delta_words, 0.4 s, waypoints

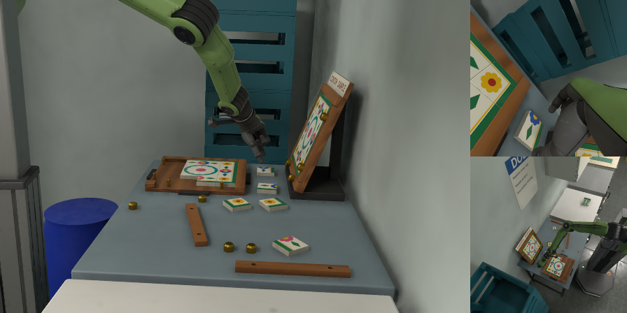R 91 387 1370, 45 89 -6, 14 0 99, 42, tips 15 8 124, 15 86 126, 6 43 74, -10 40 66. Base. Camera 1283, 1 27 96, 100 -3 0

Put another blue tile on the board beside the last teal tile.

R right 13 away 2 ccw 4 tipright 1 close 1t499500500i500500500m500500500r500500499 B500500500
